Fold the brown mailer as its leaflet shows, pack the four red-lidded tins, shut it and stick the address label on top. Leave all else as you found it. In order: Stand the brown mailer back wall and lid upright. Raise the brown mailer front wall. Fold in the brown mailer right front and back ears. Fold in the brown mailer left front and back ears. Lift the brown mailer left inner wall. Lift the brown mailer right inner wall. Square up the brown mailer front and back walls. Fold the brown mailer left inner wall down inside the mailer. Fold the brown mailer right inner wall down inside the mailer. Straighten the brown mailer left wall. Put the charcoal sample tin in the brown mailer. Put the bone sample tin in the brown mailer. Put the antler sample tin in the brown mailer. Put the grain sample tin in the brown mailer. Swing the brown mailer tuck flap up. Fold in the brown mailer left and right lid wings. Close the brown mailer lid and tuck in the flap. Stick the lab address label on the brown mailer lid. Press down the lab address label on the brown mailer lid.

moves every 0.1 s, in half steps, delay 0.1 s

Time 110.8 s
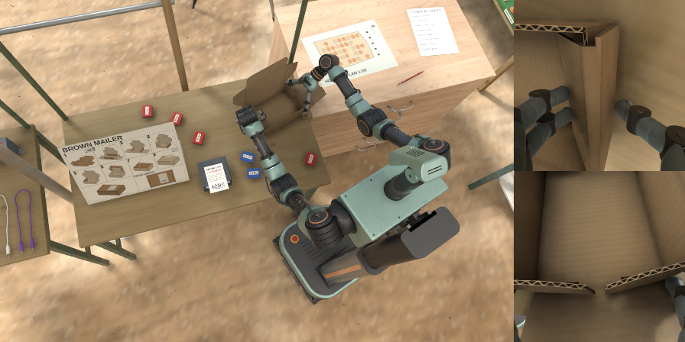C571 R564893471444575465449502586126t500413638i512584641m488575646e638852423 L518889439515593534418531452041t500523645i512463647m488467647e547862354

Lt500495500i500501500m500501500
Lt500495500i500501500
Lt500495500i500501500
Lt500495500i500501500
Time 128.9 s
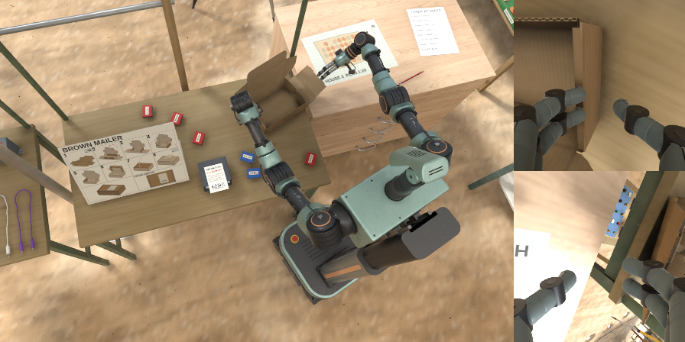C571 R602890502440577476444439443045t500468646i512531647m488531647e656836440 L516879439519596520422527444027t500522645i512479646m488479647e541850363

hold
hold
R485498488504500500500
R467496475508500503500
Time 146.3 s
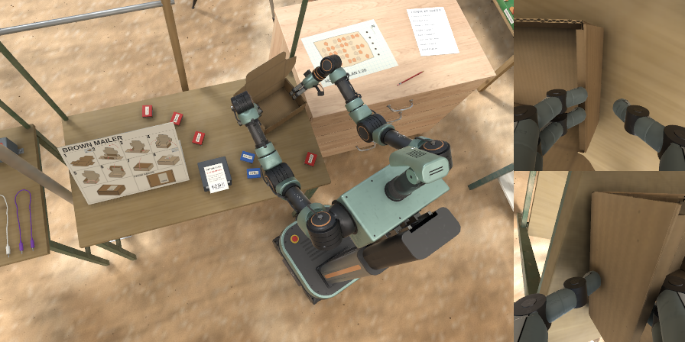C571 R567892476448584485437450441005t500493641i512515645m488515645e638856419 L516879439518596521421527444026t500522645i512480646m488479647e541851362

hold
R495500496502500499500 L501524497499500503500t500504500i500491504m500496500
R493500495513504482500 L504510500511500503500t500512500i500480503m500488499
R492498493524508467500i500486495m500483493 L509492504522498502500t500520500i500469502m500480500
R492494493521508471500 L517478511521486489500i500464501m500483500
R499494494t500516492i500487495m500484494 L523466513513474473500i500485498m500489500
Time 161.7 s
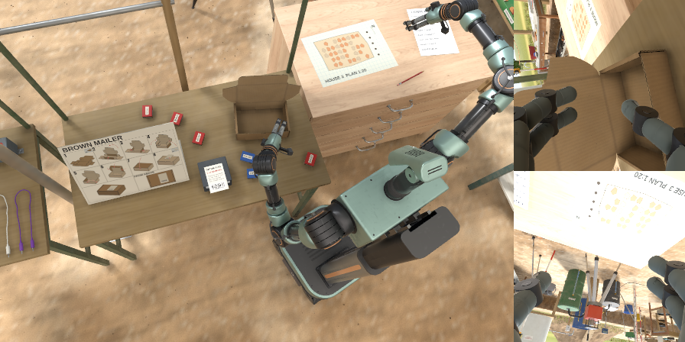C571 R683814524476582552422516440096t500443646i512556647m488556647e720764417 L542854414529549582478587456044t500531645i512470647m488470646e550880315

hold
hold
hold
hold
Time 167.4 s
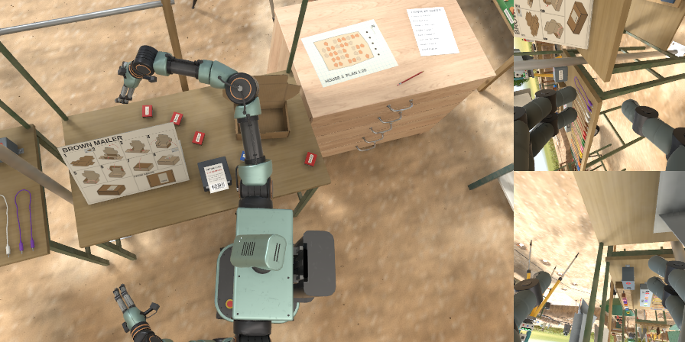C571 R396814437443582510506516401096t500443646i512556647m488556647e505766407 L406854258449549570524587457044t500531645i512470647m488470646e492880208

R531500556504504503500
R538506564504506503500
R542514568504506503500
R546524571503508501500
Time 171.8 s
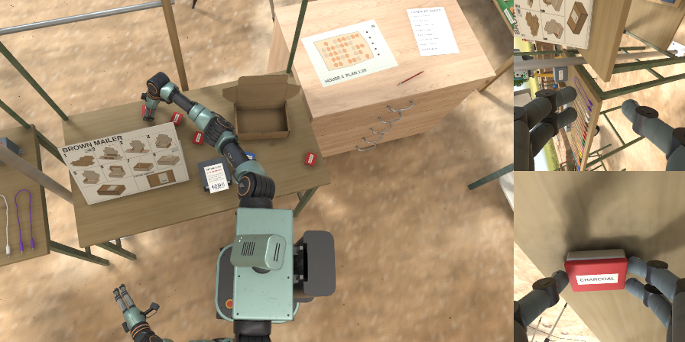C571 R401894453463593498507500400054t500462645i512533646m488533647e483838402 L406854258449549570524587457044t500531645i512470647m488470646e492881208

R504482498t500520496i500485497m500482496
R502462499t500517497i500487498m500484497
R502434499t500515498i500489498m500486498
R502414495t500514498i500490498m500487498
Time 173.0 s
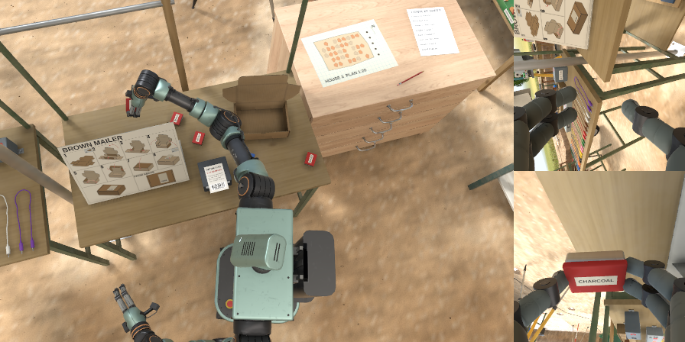C571 R393852436453588512507517402052t500462645i512531647m488531647e488834406 L406854258449549570524587457044t500531645i512470647m488470646e492881208

R468408433518498513500m500491499
R471412436515498512500
R482442457509500509500
R495474482
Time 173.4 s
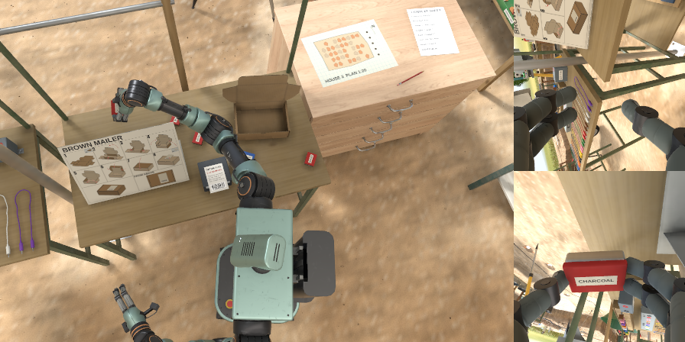C571 R386836425447582520506528404052t500462645i512531647m488531647e480835402 L406854258449549570524587457044t500531645i512470647m488470646e492881208

hold
Rt500509499i500494499m500491498
hold
hold
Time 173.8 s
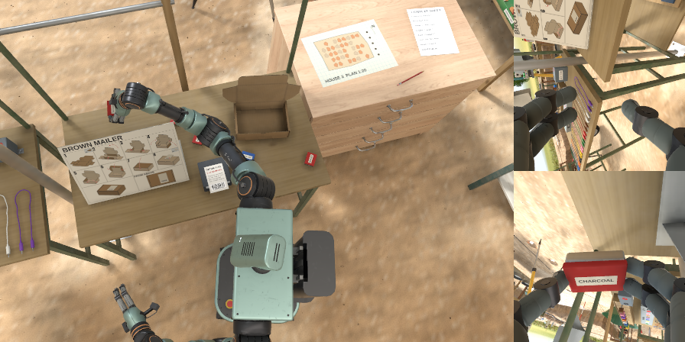C571 R385833423446581522505529404052t500462645i512531647m488531647e478835401 L406854258449549570524587457044t500531645i512470647m488470646e492881208

R501498497
R501500497
hold
hold
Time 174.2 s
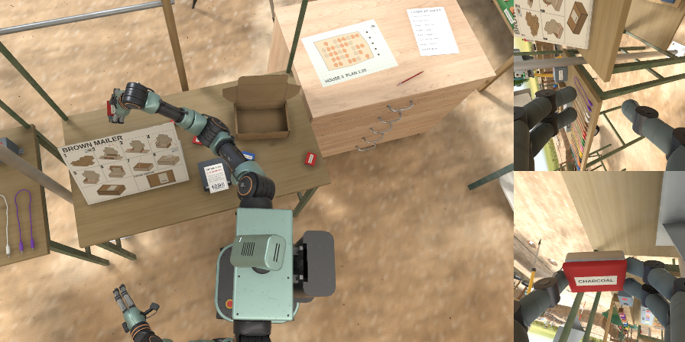C571 R385833423446581522505529404052t500462646i512531647m488531647e478835400 L406854258449549570524587457044t500531645i512470647m488470646e492881208

hold
R503492496 L504494498
R503480496e496484497 L504482498e498482501
R504462498e496466497 L501464497e498464501
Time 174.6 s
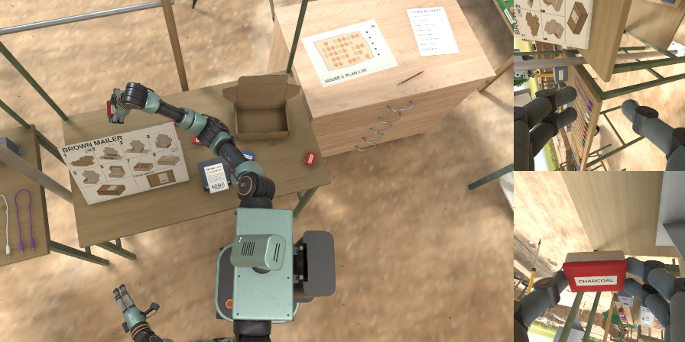C571 R385832423446581521505529404052t500462646i512531647m488531647e478834400 L406852258449550570524587457044t500531645i512470647m488470646e492880208

R504446498e496454497 L501448497e496452500
R504444498e494454497 L504446498e494454501
R503448496e494456497 L504448498e494454501
R503454496e495458496 L501454497e496456502
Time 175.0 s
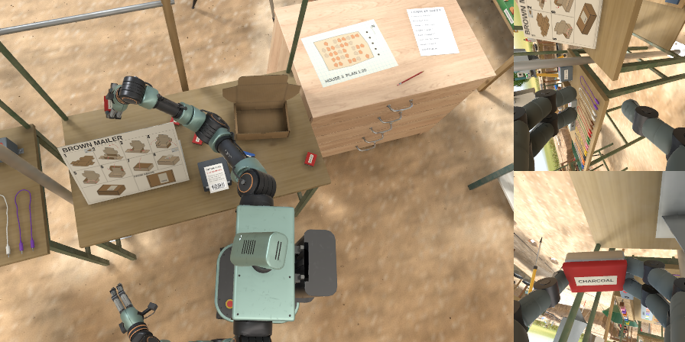C571 R385822423446581521505529404052t500462646i512531647m488531647e478825400 L406842258449549570524587457044t500531645i512470647m488470646e491870208

R501458497e499460498 L501460497e503456501
R502474499e504470498 L503476496e510466502
hold
hold
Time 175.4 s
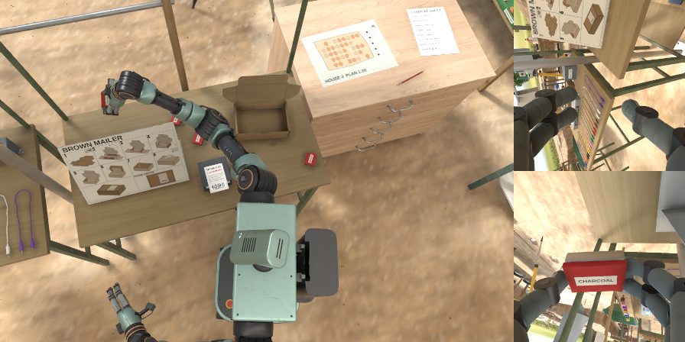C571 R385817423446581522505529404052t500462646i512531647m488531647e479818400 L406837257449550570524587456044t500531645i512470647m488470646e492864208

hold
hold
R503496496
B500501495
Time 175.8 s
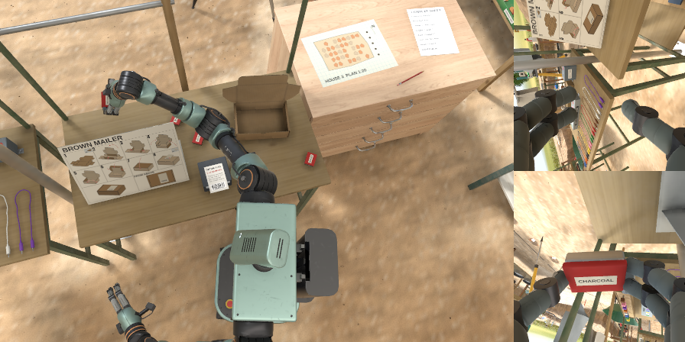C571 R385817423446581521505529404052t500462646i512531647m488531647e478818400 L406837258449550570524587456044t500531645i512470647m488470646e492864208

B501504483
B501507467
L502498499 B502511451
B503514438
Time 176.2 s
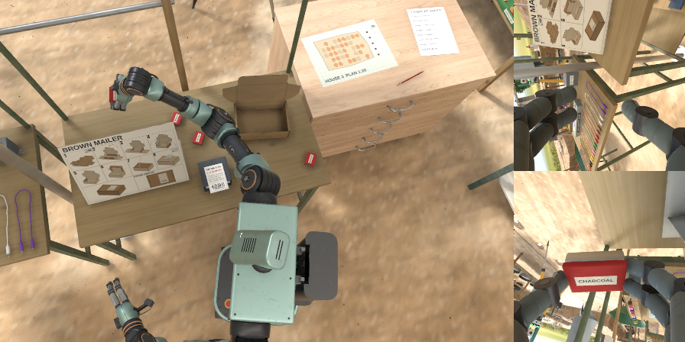C571 R394817430447581525499529404052t500462646i512531647m488531647e484818401 L405837264453549573521587455044t500531645i512470647m488470646e489864208

B504515430
B504515427
B503515427
R502496499502500499500 B503515433
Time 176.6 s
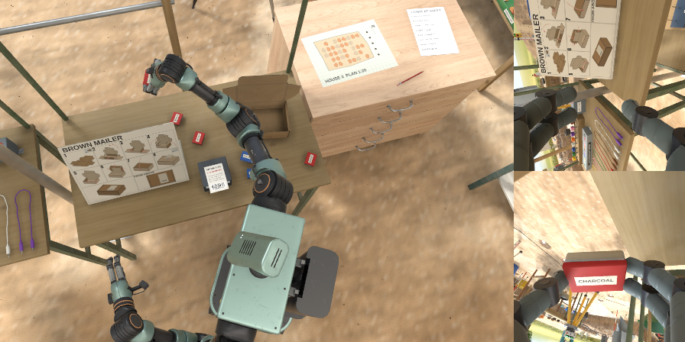C571 R425817448453581535481529406052t500462646i512531647m488531647e506818403 L403837283469549581512587452044t500531645i512470647m488470646e475864212

R503496496 B502512443
B502509458
B501505474
B501502488
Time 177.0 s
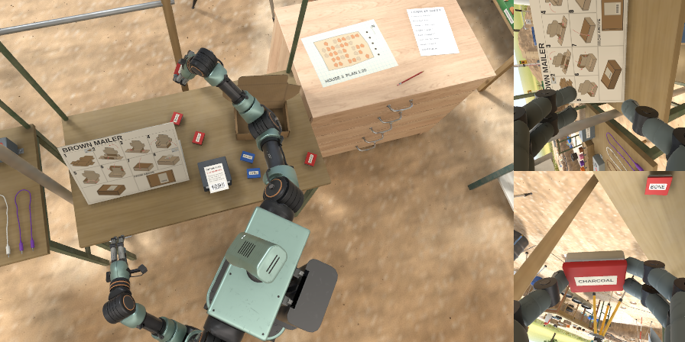C571 R451816457459581542467530411052t500462646i512531647m488531647e528819400 L404837298482549585505587451044t500531645i512470647m488470646e463864218

B503500487
B507500473
B511499455
B514499441
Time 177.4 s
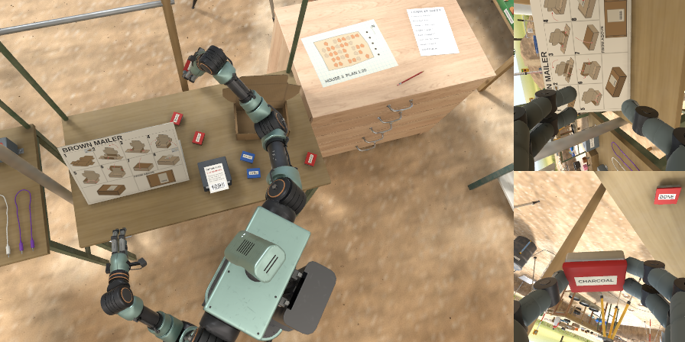C571 R460816462462581544462530413052t500462646i512531647m488531647e531819400 L404837305486549586502587450044t500531645i512470647m488470646e460864221

B515498432
B516499427
B516498429
B515499434
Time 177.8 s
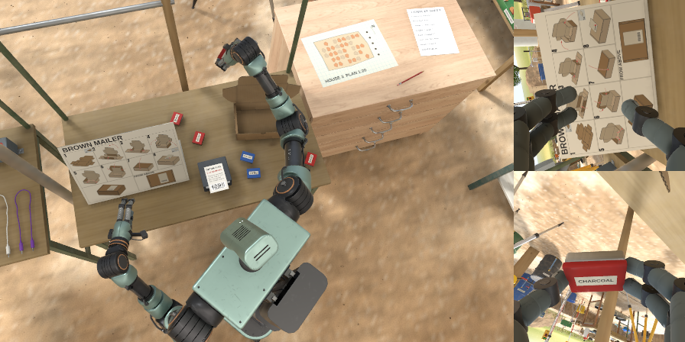C571 R498817476472581551444529423052t500462646i512531647m488531647e556819400 L410837335505550587491587451044t500531645i512470647m488470646e445864242

B513499442
B510499454
B507499471
hold
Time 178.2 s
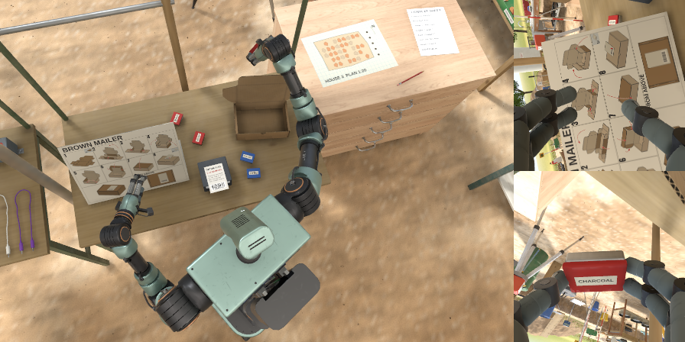C571 R522817480479581554434529430052t500462646i512531647m488531647e568818397 L416837352516550585485587452044t500531645i512470647m488470646e440864254

hold
hold
hold
hold
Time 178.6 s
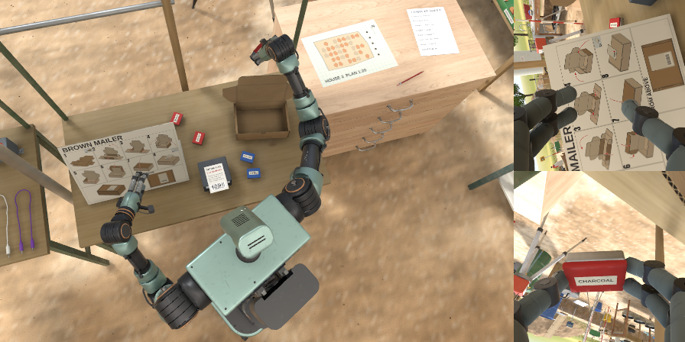C571 R523816480479581555434530431052t500462646i512531647m488531647e571819397 L417837352517549585485587453044t500531645i512470647m488470646e439864256

hold
R497506450496508502500
R494510397496516505500
R492514367494518505500t500510498
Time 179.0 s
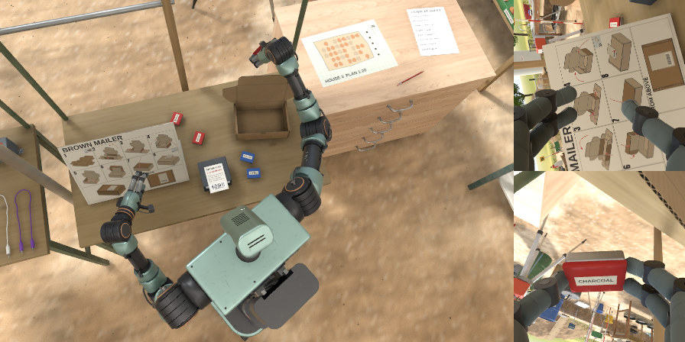C571 R522818475481582554431528433052t500462646i512531647m488531647e572819396 L417837353517550585485587453044t500531645i512470647m488470646e439864256

R493514369492518506500
R491522374489520506500
R490536381488526506500
R488566407485534510500
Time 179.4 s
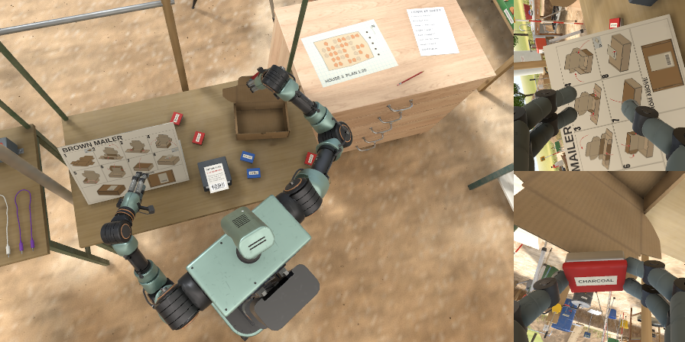C571 R521823446486584552420521444052t500462645i512531647m488531647e590816389 L417837353517549585485587453044t500531645i512470647m488470646e439864256

R485592440481542512500
R486612473480544513500
R489620501481544512500
R496622522485540510500
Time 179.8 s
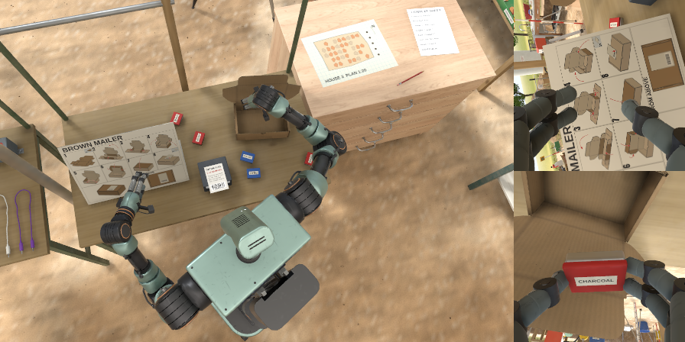C571 R518841439492589546407510465052t500462645i512531647m488531647e586828385 L417837353517549585485587453044t500531645i512470647m488470646e439864256

R500618534487536509500
R501612536488530508500
R500602531492522506500
R499594523496514505500
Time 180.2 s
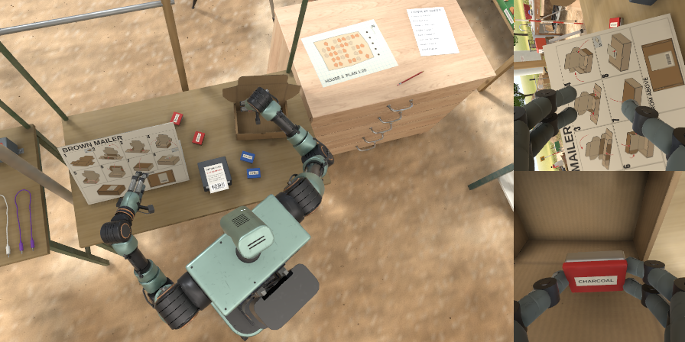C571 R518866446497592538401501488052t500462645i512531647m488531647e577842378 L417837353517549585485587453044t500531645i512470647m488470646e439864256

R496582513
R495576507500502500500
R494568505
R496552502
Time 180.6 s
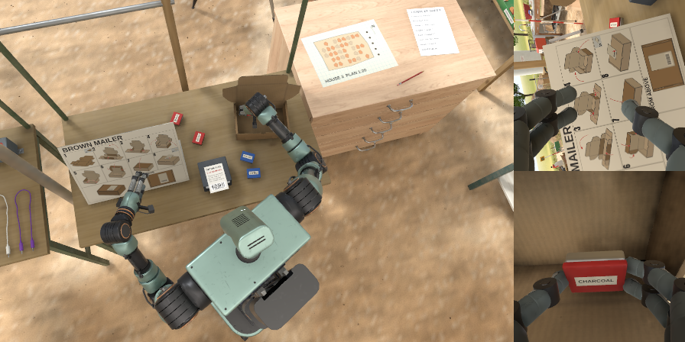C571 R517885449497593537400500492052t500462645i512531647m488531647e571850371 L417837353517549585485587453044t500531645i512470647m488470646e439864256

R499538498
R501530497
R501528497
R501518497
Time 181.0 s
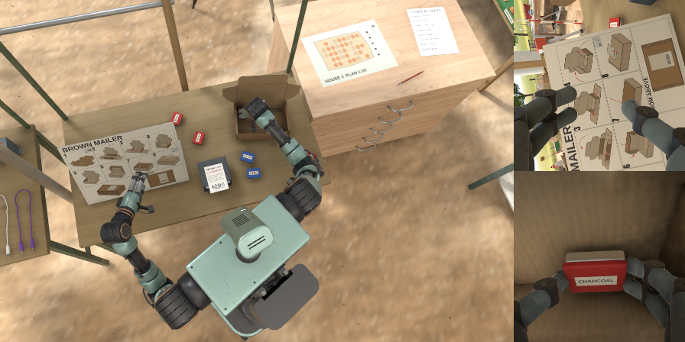C571 R517892450497593537400500492052t500462645i512531647m488531647e570852369 L417837353517549585485587453044t500531645i512470647m488470646e439864256

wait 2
Rt500511499m500491498
Rt500509499i500495499m500493499
Rt500503500i500498500m500498500
Rt500499500i500501500m500501500
Rt500498500i500502500m500502500
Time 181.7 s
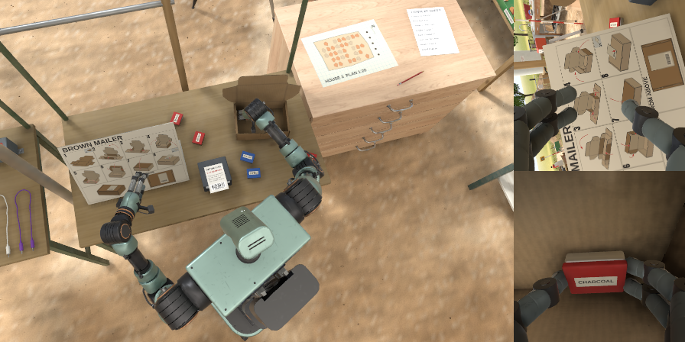C571 R517893450497593538400500492053t500461645i512531647m488532647e569852368 L417837353517549585485587453044t500531645i512470647m488470646e439864256

Rt500497500i500504500m500503500
Rt500496500i500505500m500504500
Rt500488500i500518500m500515500
Rt500481500i500530499m500522500
